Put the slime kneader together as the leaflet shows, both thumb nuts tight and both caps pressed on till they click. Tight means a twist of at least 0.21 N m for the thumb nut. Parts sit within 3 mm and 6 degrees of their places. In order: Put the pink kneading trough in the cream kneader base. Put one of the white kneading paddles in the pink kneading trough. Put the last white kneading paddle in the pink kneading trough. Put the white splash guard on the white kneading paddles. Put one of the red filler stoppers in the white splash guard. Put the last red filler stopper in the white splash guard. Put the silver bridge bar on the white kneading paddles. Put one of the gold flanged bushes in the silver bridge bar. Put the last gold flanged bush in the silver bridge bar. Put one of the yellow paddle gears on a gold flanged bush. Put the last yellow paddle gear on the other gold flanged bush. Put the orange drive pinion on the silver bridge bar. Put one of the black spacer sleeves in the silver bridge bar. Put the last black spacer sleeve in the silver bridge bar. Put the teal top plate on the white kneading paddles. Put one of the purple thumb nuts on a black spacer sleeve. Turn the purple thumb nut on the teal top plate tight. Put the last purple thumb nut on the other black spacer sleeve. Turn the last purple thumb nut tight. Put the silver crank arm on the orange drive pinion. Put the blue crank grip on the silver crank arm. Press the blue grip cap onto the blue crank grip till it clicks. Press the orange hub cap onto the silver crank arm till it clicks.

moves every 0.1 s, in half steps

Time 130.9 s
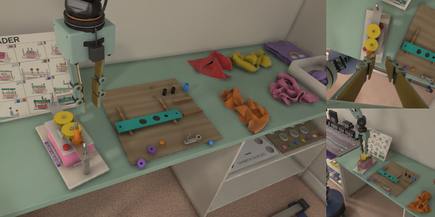C541 R466633401500600500576500565034e447448341

R583492612500482500500
R583498612501480497500
R583504612503480497500
R583508612503482497500
R585512611503480497500
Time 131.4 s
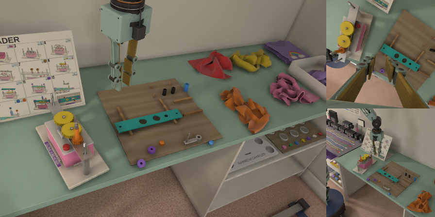C541 R487632429499600499564502576034e458460356

R583516612505480496500
R583522610506480498500
R583526610506482498500
R583530610505480496500
R582536608505480496500
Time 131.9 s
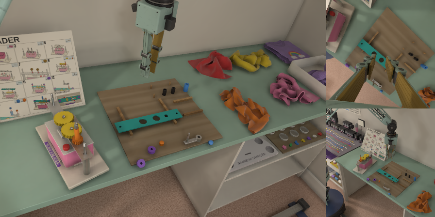C541 R508636457498600498550503587034e471478374

R581542606505480496500
R579552607506482498500
R576558604506480498500
R574568598507480495500
R570580593507482495500
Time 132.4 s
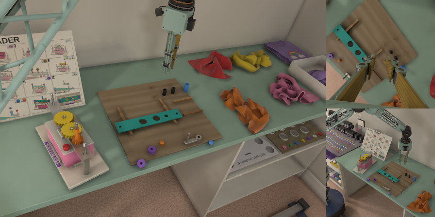C541 R528648483498600497534503594034e484506393

R559592580507484495500
R548598563507486497500
R532596544507490497500
R519584527507494495500
R508566514507496495500
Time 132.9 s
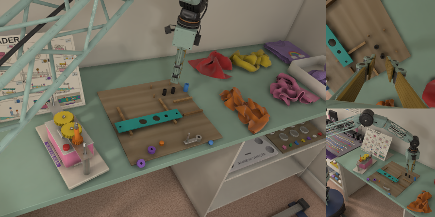C541 R539670497498600498523503597034e492533404

R502544506
R501524502
hold
hold
hold
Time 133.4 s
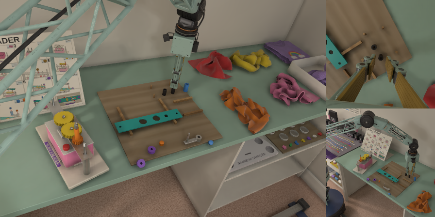C541 R539676497500600500523500597034e492535405

R500510500500500500500
R500520500
R501536502
R499542503
R498538501
